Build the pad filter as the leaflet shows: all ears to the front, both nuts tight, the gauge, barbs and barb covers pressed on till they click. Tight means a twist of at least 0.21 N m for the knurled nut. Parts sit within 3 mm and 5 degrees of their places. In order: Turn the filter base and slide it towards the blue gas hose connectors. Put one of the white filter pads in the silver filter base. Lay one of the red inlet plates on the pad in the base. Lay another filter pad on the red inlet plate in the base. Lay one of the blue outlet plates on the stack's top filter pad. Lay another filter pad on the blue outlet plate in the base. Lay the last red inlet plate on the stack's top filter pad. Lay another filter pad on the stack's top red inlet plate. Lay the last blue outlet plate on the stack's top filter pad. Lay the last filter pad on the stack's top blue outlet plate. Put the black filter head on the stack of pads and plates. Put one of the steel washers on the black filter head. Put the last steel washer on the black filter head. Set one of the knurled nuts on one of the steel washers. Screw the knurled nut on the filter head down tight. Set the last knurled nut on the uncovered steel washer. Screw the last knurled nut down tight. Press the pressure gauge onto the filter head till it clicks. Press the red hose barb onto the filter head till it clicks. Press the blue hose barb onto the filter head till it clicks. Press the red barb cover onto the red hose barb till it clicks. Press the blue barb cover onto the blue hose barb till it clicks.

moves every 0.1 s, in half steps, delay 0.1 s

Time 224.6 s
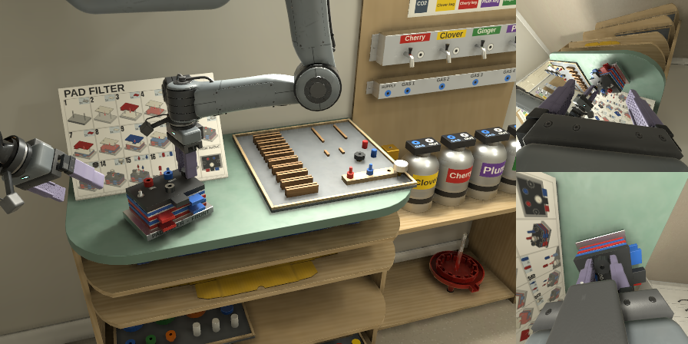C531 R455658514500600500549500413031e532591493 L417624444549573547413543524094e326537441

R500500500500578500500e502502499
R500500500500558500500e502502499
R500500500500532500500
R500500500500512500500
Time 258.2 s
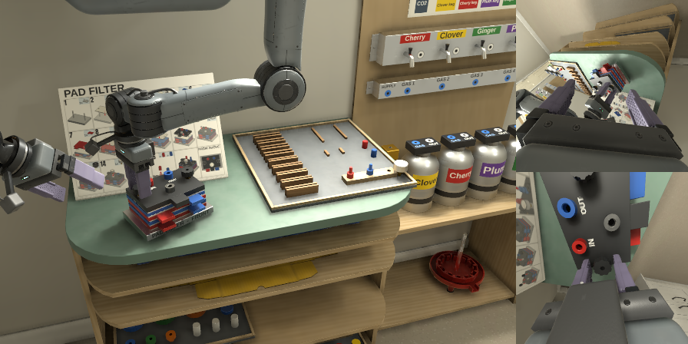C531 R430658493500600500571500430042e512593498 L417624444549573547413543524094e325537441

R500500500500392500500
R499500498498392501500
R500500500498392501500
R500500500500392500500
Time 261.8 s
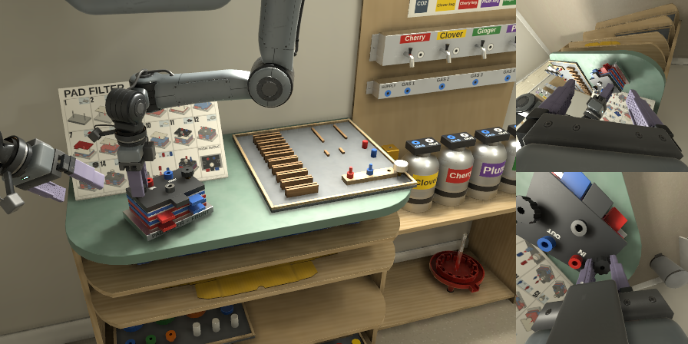C531 R430658493500600500500500400031e508593504 L417624444549573547413543524094e325537441

R499500503500522500500
R499500503500542500500
R499500503500564500500
R499500503500582500500
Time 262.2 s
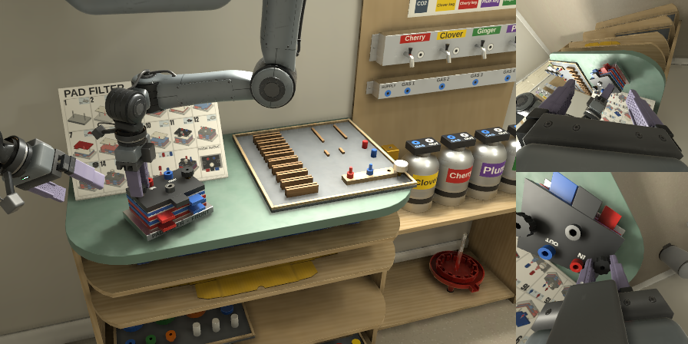C531 R430658493500600500477500403031e509593503 L417624444549573547413543524094e326537441

R499500503500594500500
R499500503500600500500
R499500503500604500500
R499500503500604500500
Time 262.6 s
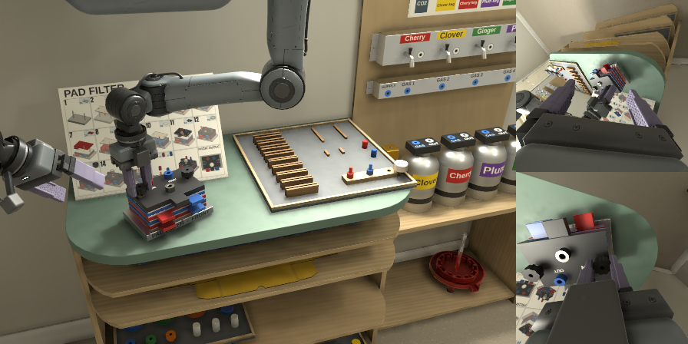C531 R430658493500600500419500442031e514594502 L417624444549573547413543524094e326537441

R499500503500604500500
R499500503500604500500
R499500503500602500500
R501500502500602500500
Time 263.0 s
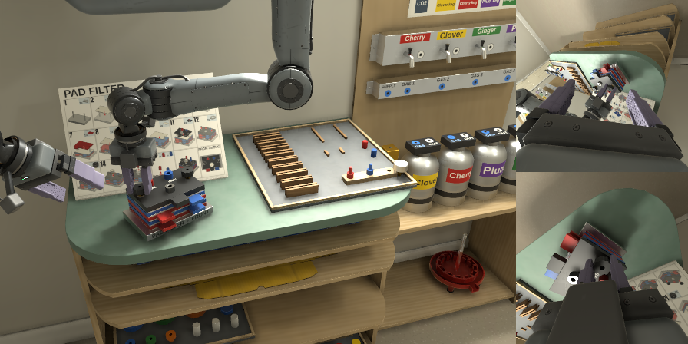C531 R430658493500600500401500517031e518594501 L417624444549573547413543524094e325537441

R502500503500602500500
R502500503500602500500
R502500503500602500500
R501500502500602500500
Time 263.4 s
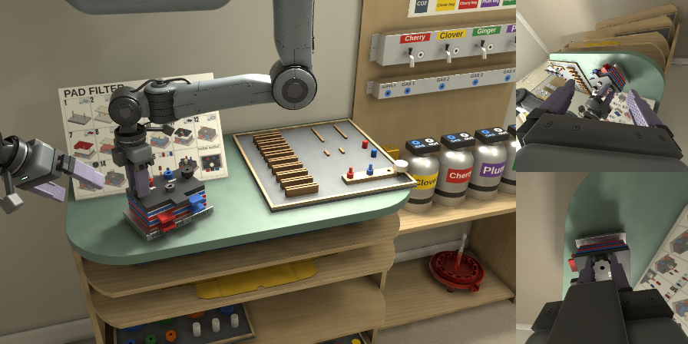C531 R430658493500600500442500582031e519593501 L417624444549573547413543524094e325537441

R501500502500604500500
R501500502500602500500
R501500502500602500500
R501500502500602500500
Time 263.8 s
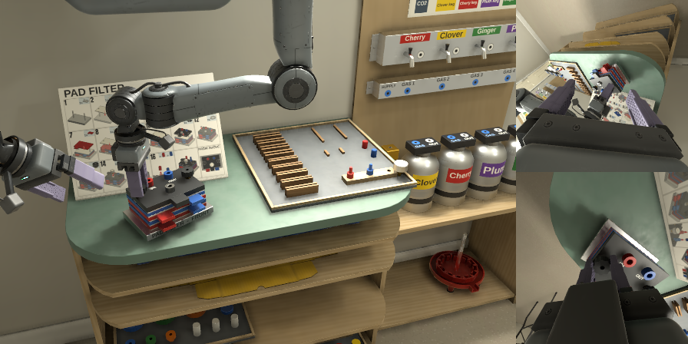C531 R430658493500600500517500599031e519593501 L417624444549573547413543524094e325537441

R501500502500602500500
R501500502500602500500e482500490
R501500502500602500500
R501500502500602500500
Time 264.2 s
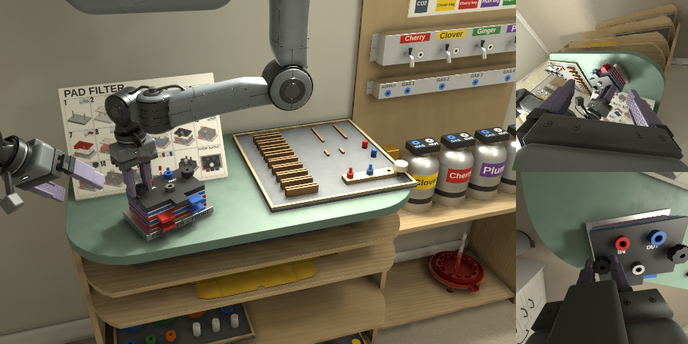C531 R430658493500600500582500558031e516593500 L417624444549573547413543524094e326537441

R501500502500602500500
R501500502500602500500
R501500502500602500500
R501500502500602500500e484498482
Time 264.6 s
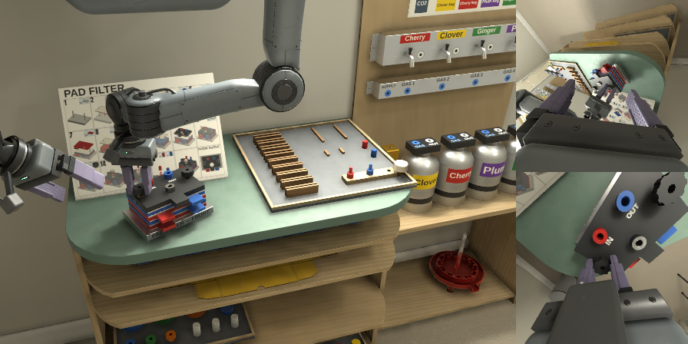C531 R430658493500600500599500483031e512593497 L417624444549573547413543524094e326537441

R500500500500602500500e494500490
R500500500500600500500e498500494
R500500500500594500500e501502497
R501502502500586500500e502502499
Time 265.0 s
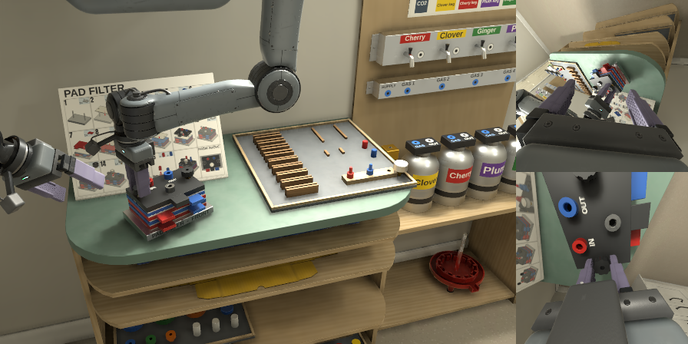C531 R430658493500600500559500419031e509593495 L417624444549573547413543524094e326537441

R501500502500568500500e503502501
R501500502500548500500
R501500502500524500500
R501500502500508500500
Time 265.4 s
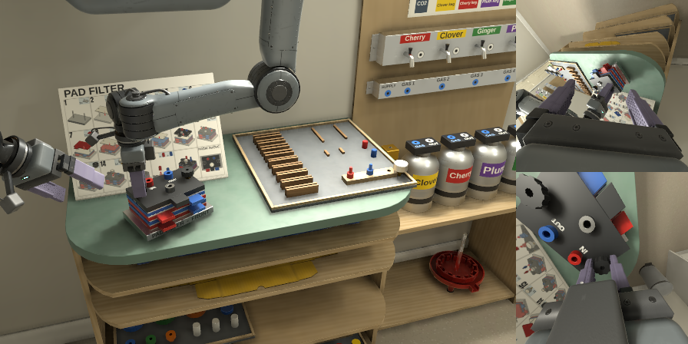C531 R430658493500600500517500401031e509593495 L417624444549573547413543524094e326537441

hold
hold
R501500502500498500511
hold
hold
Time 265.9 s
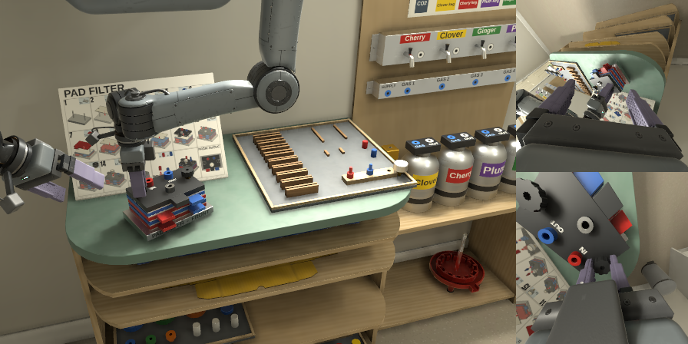C531 R430658493500600500516500401031e509593495 L417624444549573547413543524094e326537441

hold
hold
R499500498
R499500498500496500500
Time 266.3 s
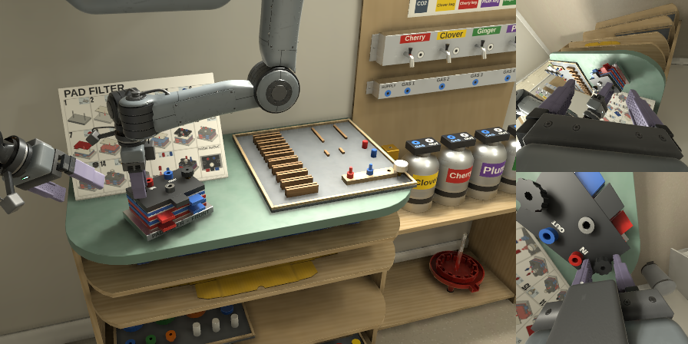C531 R430658493500600500516500401042e509593495 L417624444549573547413543524094e326537441

R500500500500478500500
R500500500500458500500
R500500500500436500500
R500500500500418500500
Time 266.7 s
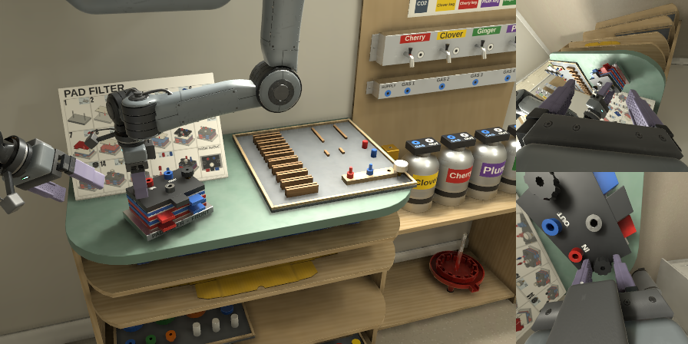C531 R430658493500600500538500408042e510593496 L417624444549573547413543524094e326537441

R500500500498406501500
R500500500498402501500
R500498500500400500500
R500500500500398500500
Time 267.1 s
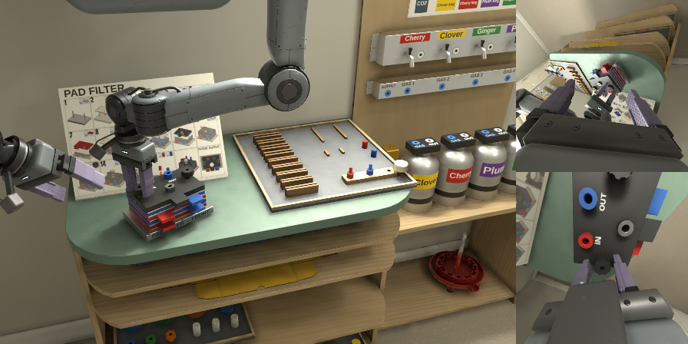C531 R430658493500600500590500456042e514593498 L417624444549573547413543524094e326537441

R498500501498398501500
R500500500498398501500
R500500500500398500500
R500500500500398500500
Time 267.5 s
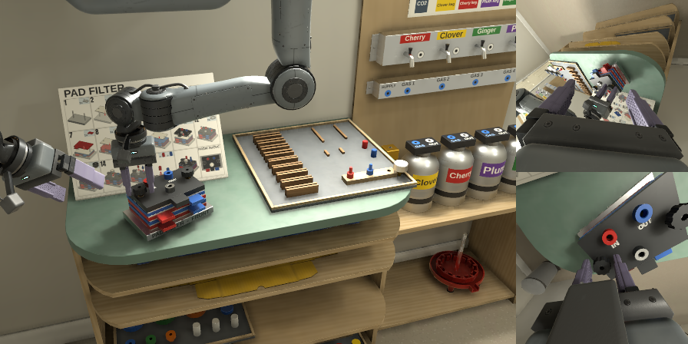C531 R430658493500600500594500533042e518593500 L417624444549573547413543524094e326537441

R500500500500398500500
R502500499500400500500
R500498500500398500500
R498498501498398501500
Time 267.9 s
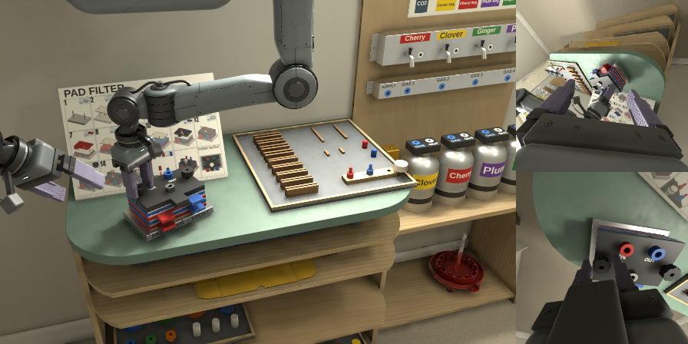C531 R430658493500600501544499590042e519593501 L417624444549573547413543524094e326537441

R499500498497398499500
R499500498499398498500
R498500501500400500500
R501500502500400500500
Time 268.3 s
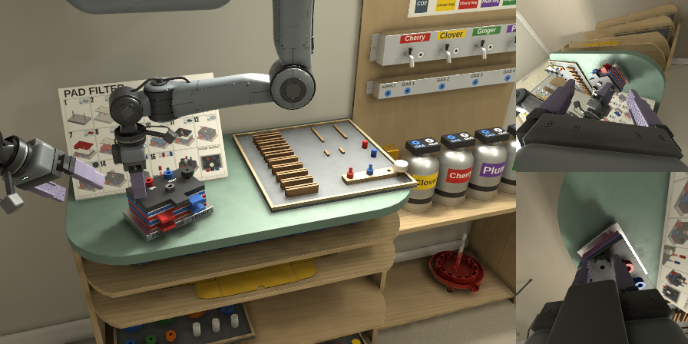C531 R430658493500600500467500594042e519593501 L417624444549573547413543524094e326537441

R503500501500398500500
R500500500500398500500
R498500501500398500500
R498500501500398500500
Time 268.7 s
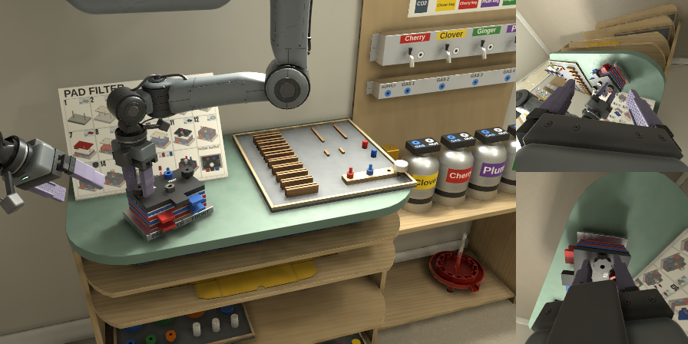C531 R430658493500600500410500544042e517593501 L417624444549573547413543524094e326537441

R500500500500398500500
R499500498500398500500
R500500500500400500500
R500500500499400498500
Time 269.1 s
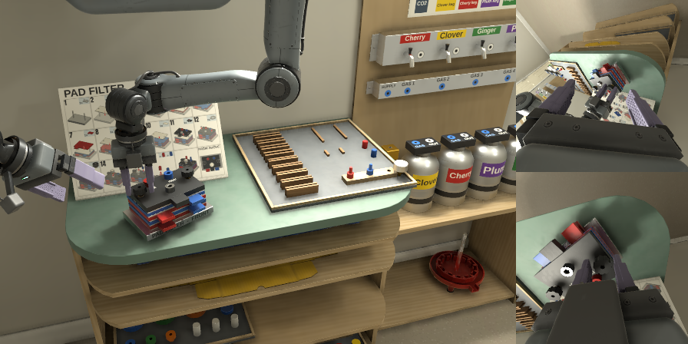C531 R430658493500600500406500467042e512593503 L417624444549573547413543524094e326537441

R500500500499398498500e486500497
R499500498500400500500e500500496
R503500498500406500500e501500497
R500498500500414500500e501500497
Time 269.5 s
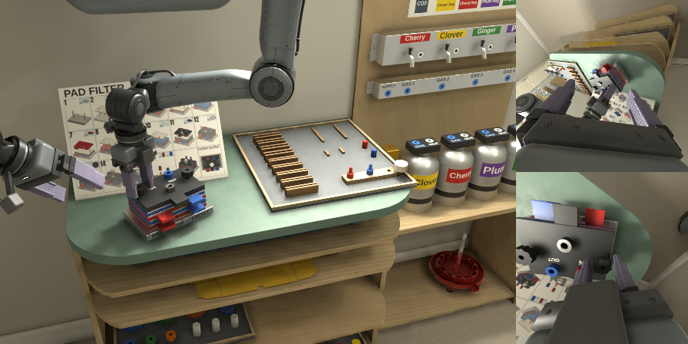C531 R430658493500600500455500411042e509593504 L417625444549573547413543524094e326537441

R498500501500432500500e502500496
R500500500500452500500
R500500500500474500500
hold
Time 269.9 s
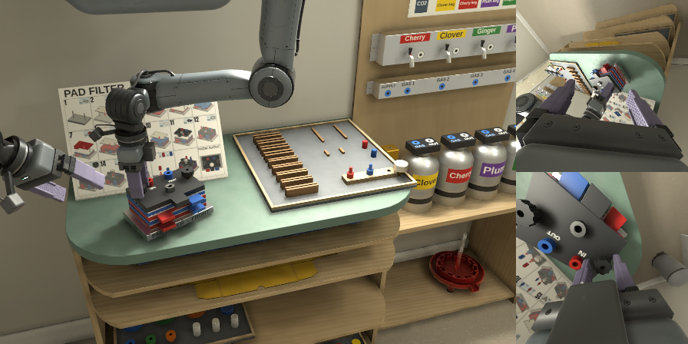C531 R430658493500600500499500400042e508593504 L417624444549573547413543524094e326537441

hold
R503500501500500500460
R500500500500500500460
R500500500500502500460
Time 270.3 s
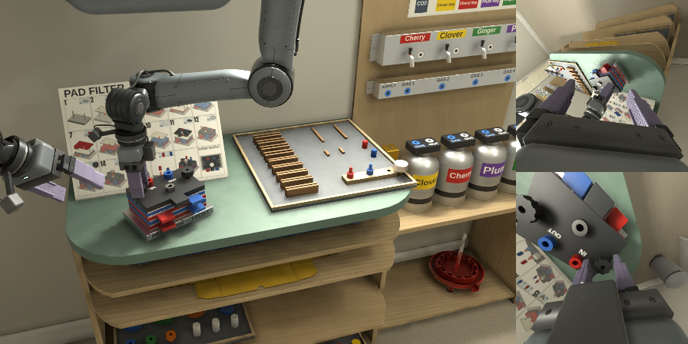C531 R430658493500600500501500400042e508593504 L417624444549573547413543524094e326537441

R500500500500502500462
hold
hold
R501500502500504500500
R501500502500520500500
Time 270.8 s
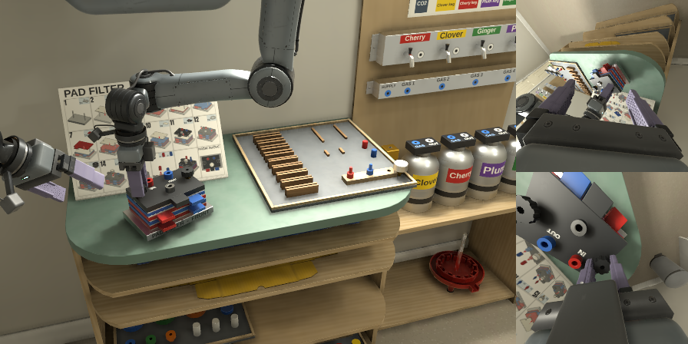C531 R430658493500600500500500400030e508593504 L417624444549573547413543524094e326537441

R501500502500542500500
R501500502500566500500
R501500502500582500500
R501500502500594500500
